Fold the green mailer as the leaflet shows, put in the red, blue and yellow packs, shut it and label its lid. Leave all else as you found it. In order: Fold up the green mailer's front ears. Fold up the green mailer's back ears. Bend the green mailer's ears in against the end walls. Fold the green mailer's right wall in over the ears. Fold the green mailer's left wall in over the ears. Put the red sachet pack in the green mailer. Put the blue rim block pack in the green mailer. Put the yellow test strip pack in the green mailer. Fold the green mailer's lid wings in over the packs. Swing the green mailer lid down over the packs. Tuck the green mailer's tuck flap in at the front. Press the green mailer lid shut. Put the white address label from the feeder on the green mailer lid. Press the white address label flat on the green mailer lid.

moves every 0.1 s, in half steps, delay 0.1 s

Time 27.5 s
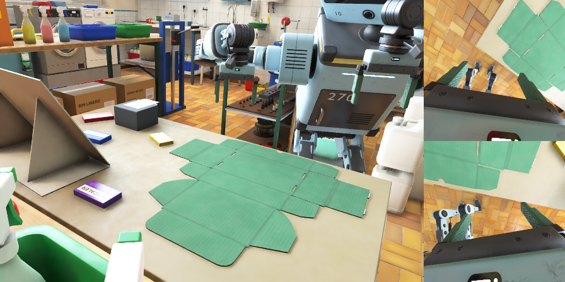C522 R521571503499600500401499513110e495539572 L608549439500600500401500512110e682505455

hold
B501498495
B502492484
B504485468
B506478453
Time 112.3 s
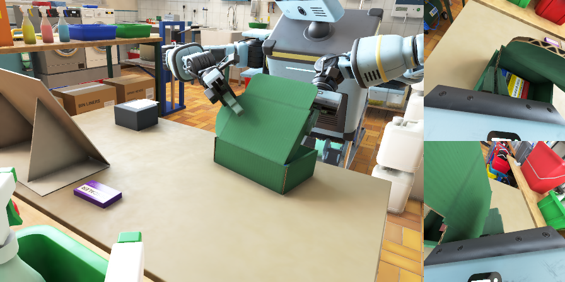C522 R521562446551544426461435435000e464543557 L562569435458560432412491547004e644508431

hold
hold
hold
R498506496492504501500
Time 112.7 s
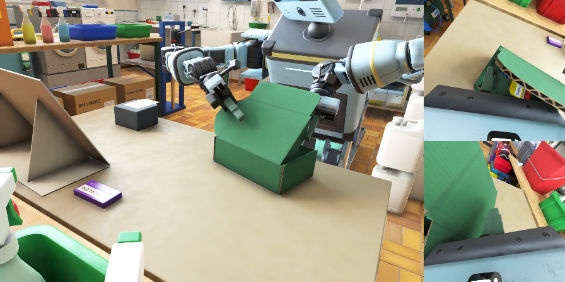C522 R521566446551543426462434435000e464544558 L563572435460561432411493546009e643509431

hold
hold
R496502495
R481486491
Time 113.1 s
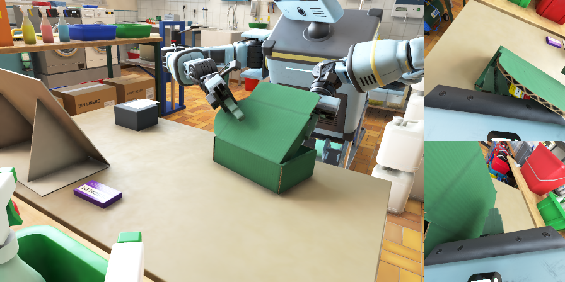C522 R521566447551542425462432437000e464545559 L563572435459561432412493546005e643509431

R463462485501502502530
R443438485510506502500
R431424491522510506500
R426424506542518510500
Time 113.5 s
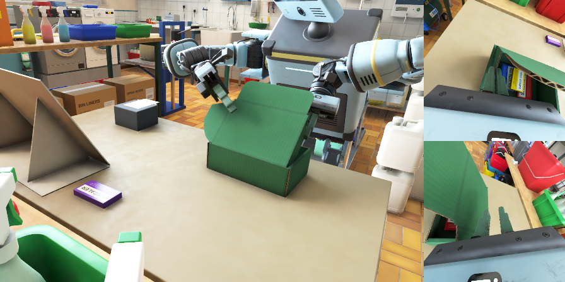C522 R510554444547549426461437433030e464539558 L562572435460562432412493547002e643509431

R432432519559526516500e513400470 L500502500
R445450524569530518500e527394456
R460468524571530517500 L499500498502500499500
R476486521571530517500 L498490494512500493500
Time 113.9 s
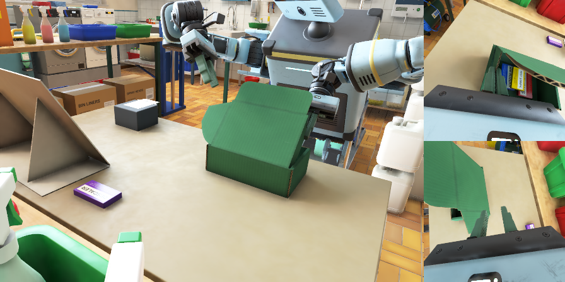C522 R498542450527583451450468419030e469519549 L562571435460562432412494546002e642509431

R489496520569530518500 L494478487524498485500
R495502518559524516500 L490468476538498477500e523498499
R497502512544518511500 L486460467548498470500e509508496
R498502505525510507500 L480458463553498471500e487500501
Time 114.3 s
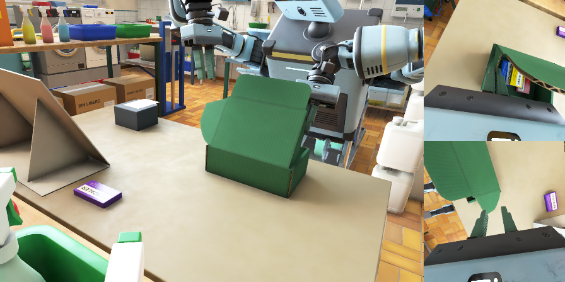C522 R496541454513598487437498423030e479508534 L560564431473584452411497545002e646507431

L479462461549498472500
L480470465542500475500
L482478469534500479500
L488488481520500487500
